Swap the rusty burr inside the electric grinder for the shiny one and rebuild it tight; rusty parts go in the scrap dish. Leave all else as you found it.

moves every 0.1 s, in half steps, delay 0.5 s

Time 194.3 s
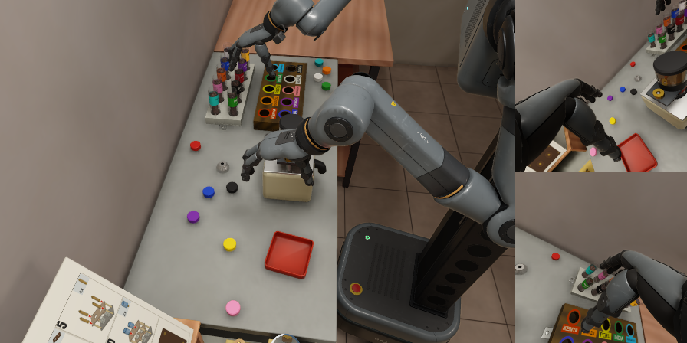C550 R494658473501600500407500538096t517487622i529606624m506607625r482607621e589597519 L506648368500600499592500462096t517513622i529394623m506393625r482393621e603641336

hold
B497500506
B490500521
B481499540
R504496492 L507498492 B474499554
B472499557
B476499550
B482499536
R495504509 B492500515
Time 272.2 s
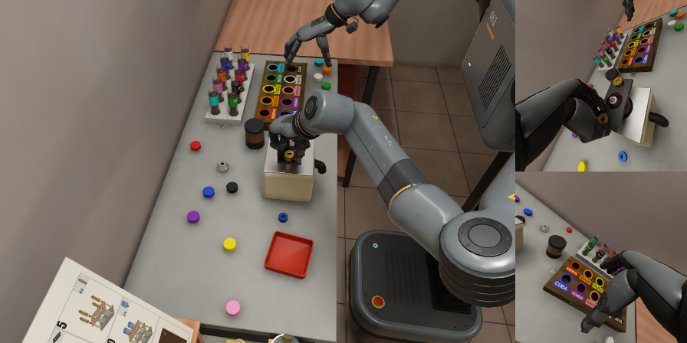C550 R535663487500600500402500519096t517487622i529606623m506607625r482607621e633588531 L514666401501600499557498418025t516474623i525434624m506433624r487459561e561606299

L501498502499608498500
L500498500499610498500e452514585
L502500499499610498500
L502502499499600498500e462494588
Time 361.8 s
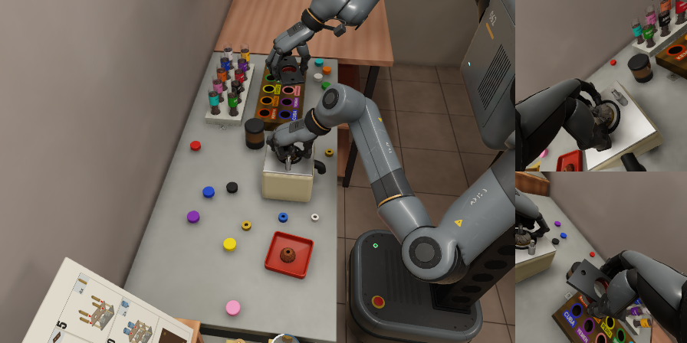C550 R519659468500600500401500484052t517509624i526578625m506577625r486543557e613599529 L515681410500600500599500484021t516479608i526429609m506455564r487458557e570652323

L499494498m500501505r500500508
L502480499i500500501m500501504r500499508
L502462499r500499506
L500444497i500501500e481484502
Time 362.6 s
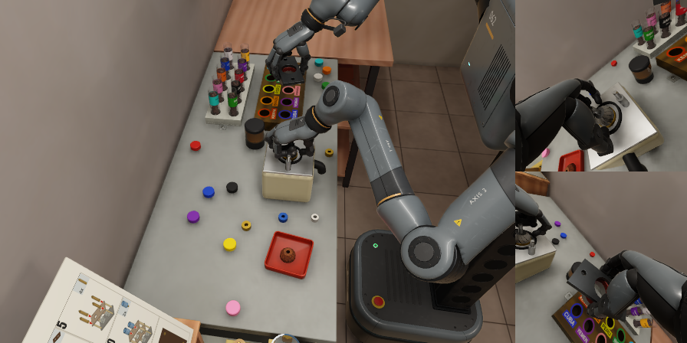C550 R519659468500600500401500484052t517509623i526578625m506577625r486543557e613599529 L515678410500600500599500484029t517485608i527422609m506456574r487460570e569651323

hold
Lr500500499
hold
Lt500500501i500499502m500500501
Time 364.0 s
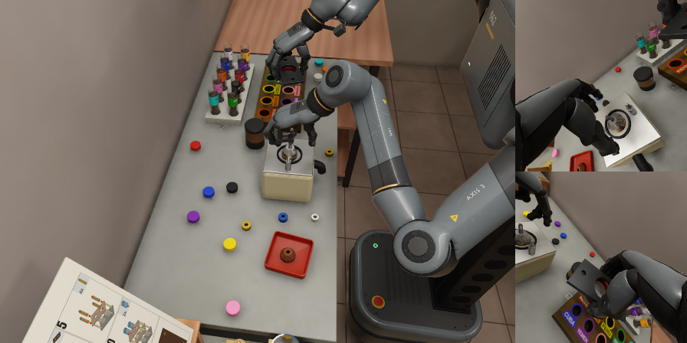C550 R519659468500600500401500484052t517509623i526578625m506577625r486543557e613599529 L515667410500600500599500484087t517508623i529398624m506413625r487460567e565648325

L517492466t500491502i499514502m500512500
L530488444500498500500t500489502i499515501m500512500
L538486425t500487501i499513500m500512500
L543496418500498500500t500488500i499511500m500512500
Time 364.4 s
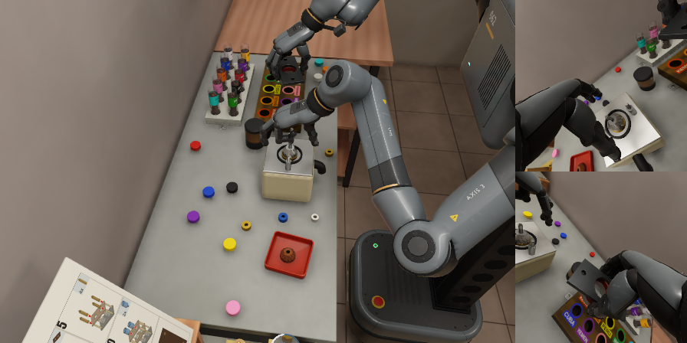C550 R519659468500600500401500484052t517509623i526578625m506577625r486543557e613599529 L515667410500600500599500484096t516513622i529394623m506394625r487460567e565648325

L541514422500498500500t500490500i499512500m500512500
L530550441t500490500i499512500m500512500e568490437
L519584462499498498500t500489500i499512500m500512500e560496456
L515602473t500490500i500505500m500512500e555502470
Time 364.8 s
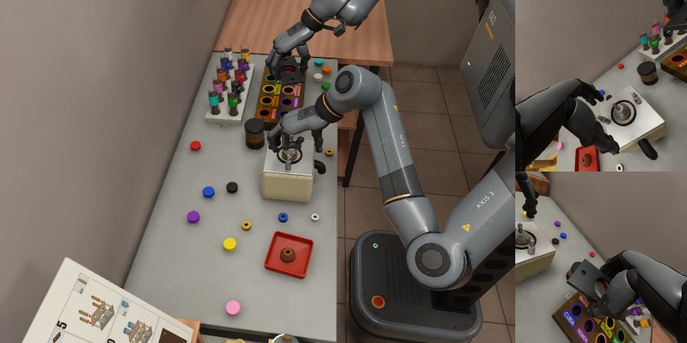C550 R519659468500600500401500484052t517509623i526578625m506577625r486543557e613599529 L519665402500600500599500484080t517504624i528409625m506405624r487460567e569648319

L513602477t500491500i500505500m500507500e551504478
L513596477t500491500i500504500m500505500e545504483
Rt500521498i500490499m500490497 L513588477t500499500i500503500m500501500e540504486
L511566481t500494499i500506499m500505499r500500498e529502492
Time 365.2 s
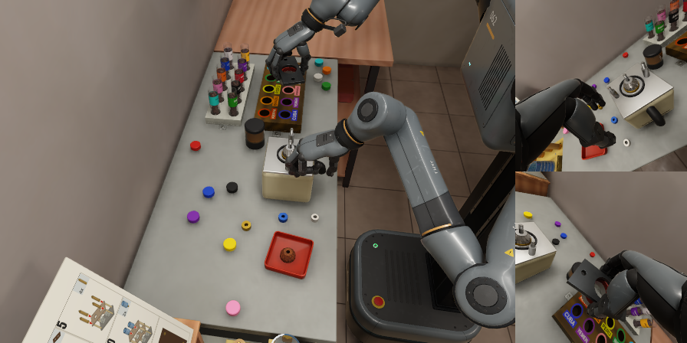C550 R519658467500600500401500484052t517509623i526578625m506577625r486543557e613599529 L527671387500600500599500486053t517491624i526423625m506419625r487460567e583647303

L507544487t500497500i500501500m500502500r500499500
L502522493t500494499i500502500r500500499
Lt500499500i500498500r500500501
L500500500
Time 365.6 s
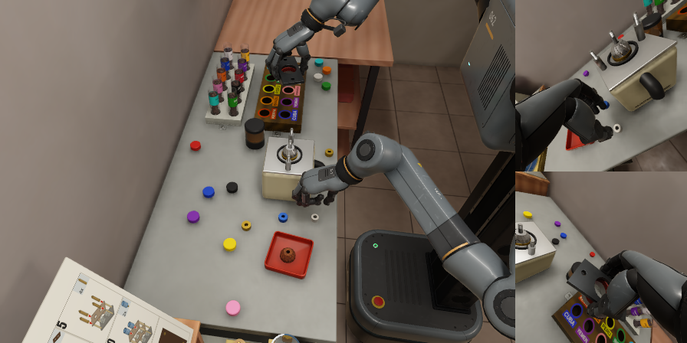C550 R519659468500600500401500484052t517509623i526578625m506577625r486543557e613599529 L530693382501600500599499486033t517479624i526430625m506429625r487460567e594647298

Lt500501500
L501500502
Rt502522498i500490498 L501506507
L500512513
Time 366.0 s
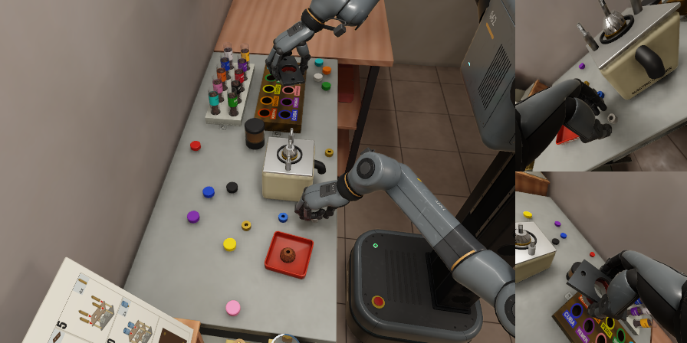C550 R519659468500600500401500484052t516509623i526578625m506577625r486543557e613599529 L531701379501600500599499486027t517475623i525433625m506431624r487459566e599648297

L499520511
L499524506
L500522500
L500518500
L500510500
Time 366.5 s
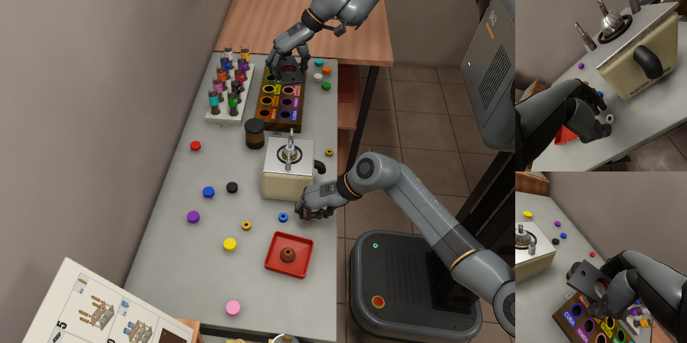C550 R519658468500600500401500484052t516509624i526578625m506577625r486543557e613599529 L531703380501600500599499486028t517476623i526431624m506431625r487460567e599648297

Rt503522498i500490499
hold
Lt500495500i500504500m500505500
L501500502
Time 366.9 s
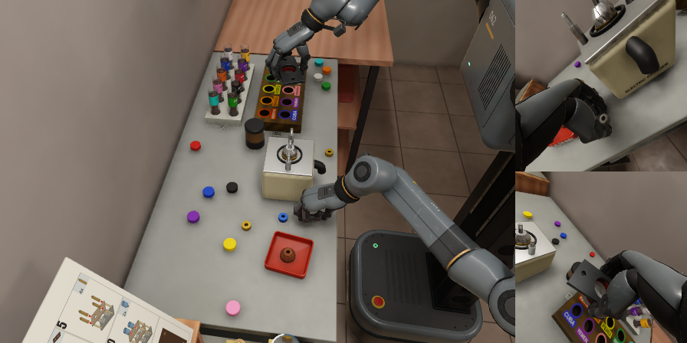C550 R519659468500600500401500484052t516509624i526578624m506577625r486543557e613599529 L530707381501600500599499486028t517476623i526431624m506431625r487460567e599650299

Lm500505500
Lt500496500i500504500m500505500
Li500504500m500505500
Lt500496500i500504500m500505500
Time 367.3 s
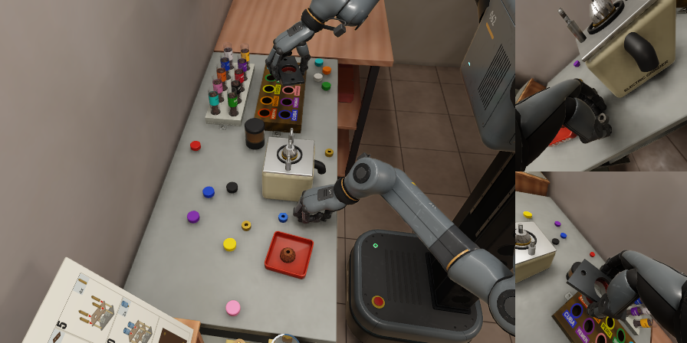C550 R519659468500600500401500484052t517509624i526578625m506577625r486543557e613599529 L530708382501600500599499486028t517476623i526431624m506431625r487460567e599651300

Lt500496500i500504500m500505500
Lt500501500i500504500m500500499
Li500504500
Lt500497499i500500499m500502499
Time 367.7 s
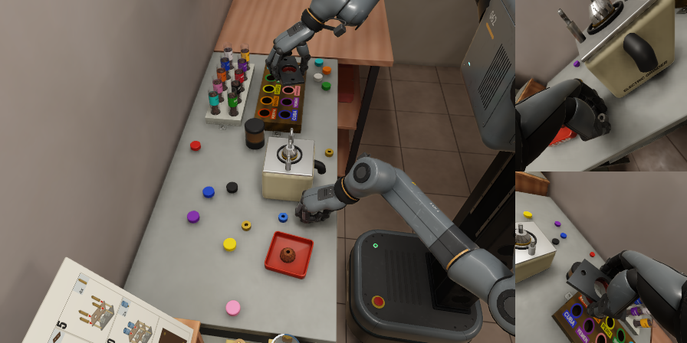C550 R519658468500600500401500484052t517509624i526578625m506577625r486543557e613599529 L530708382501600500599499486017t517470623i525436624m506438625r487460567e599651300

Lt501490498i500501499m500505499r500500499
L502500499t501489498r500500497
Li500503499m500505498
Lt501491498i500504499m500506498r500500497
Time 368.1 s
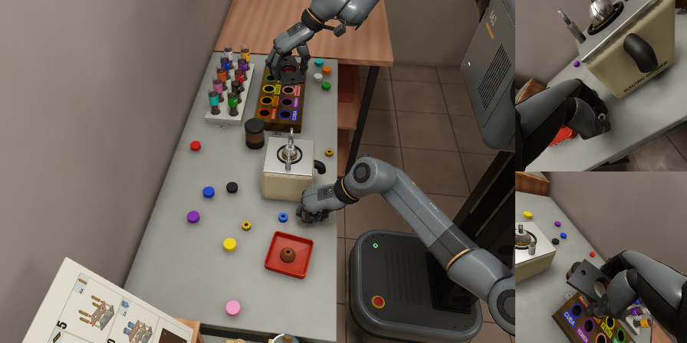C550 R519659468500600500401500484052t517509624i526578625m506577625r486543557e613599529 L530708382501600500599499486013t517470624i525440625m506440625r487460567e599651300

Lr500500497
Lt501491497r500500497
Lr500500497
L500492500
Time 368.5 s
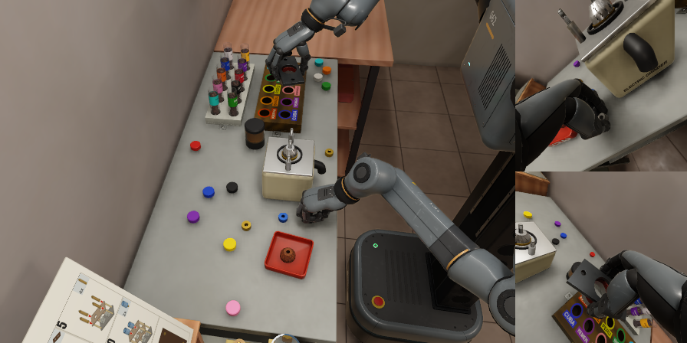C550 R519658468500600500401500484052t517509624i526578625m506577625r486543557e613599529 L531708382501600500599499486011t517468624i525440624m506441625r487460565e599651300

L500478500m500506497r500499497
L498458501
L498442501e484486492
L498426507t500491498r500499498e477484493
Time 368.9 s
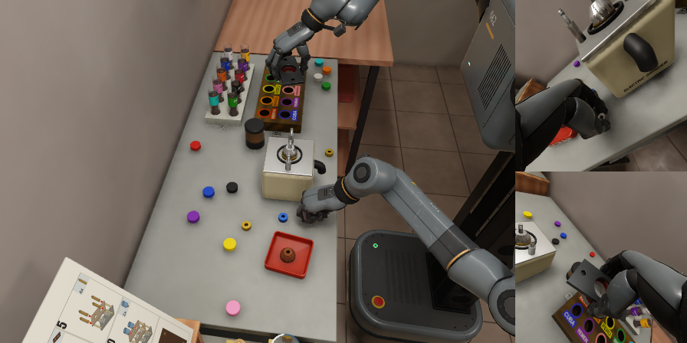C550 R519659468500600500401500484052t517509624i526578625m506577625r486543557e613599529 L531708382501600500599499486011t517468624i525440624m506441625r487460561e599651300

L494412512500502500500e469486499
L491406517500506500500e462490504
L489404521500506500500e455492510
L487408528500508500500t500490497i500504499m500506497r500499500e444494523
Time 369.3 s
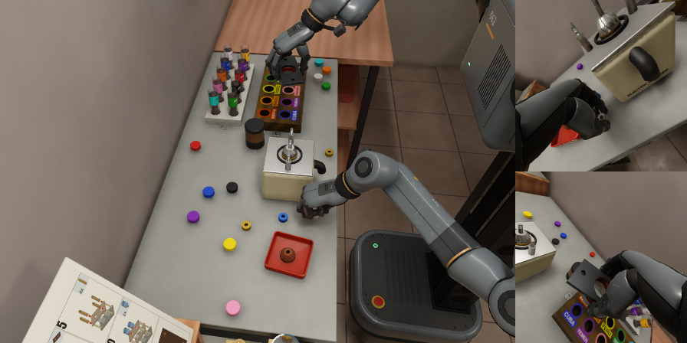C550 R519659468500600500401500484052t517509624i526578625m506577625r486543557e613599529 L530702382501600500599499486011t517468623i525440624m506441625r487459558e598650299

L479412542500510500500t500489497e433496537
L473424557499514498500m500507497
L466438567499516498500
L463460572500518500500
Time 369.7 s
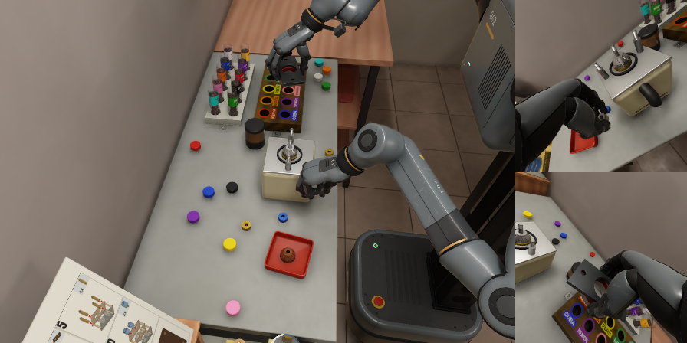C550 R519659468500600500401500484052t517509624i526578625m506577625r486543557e613599529 L529683385500600500599500484011t517468624i525440624m506441625r487458556e592647299

L462484575501520502500i500505499
L469500565501516502500t500488497m500508497
L477504546500510500500t500487496i500505498
L488502527500506500500
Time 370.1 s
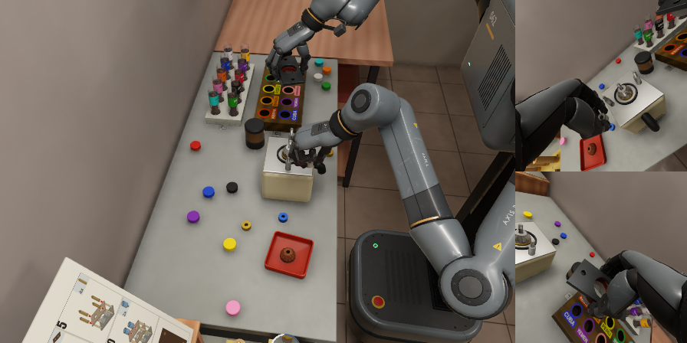C550 R519658467500600500401500484052t517509624i526578625m506577625r486543557e613599529 L524665395501600500597499475010t517468624i525440624m506441624r486457556e578646306

L496502511501504502500t501487496m500508496
hold
hold
hold
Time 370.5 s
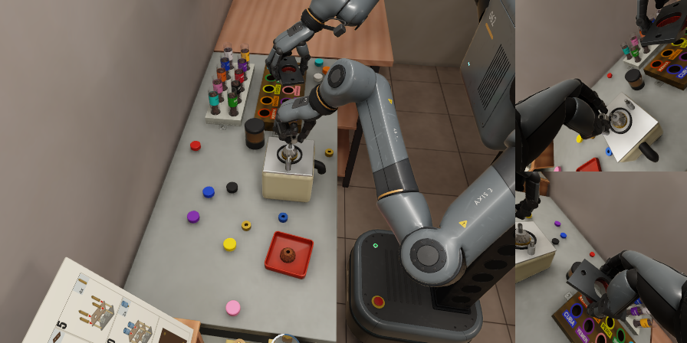C550 R519659468500600500401500484052t517509624i526578625m506577625r486543557e613599529 L516662410501600500593499463010t517468624i525441625m506441625r486457556e566645319

L502510499
L502518499
L502520499
L502518499
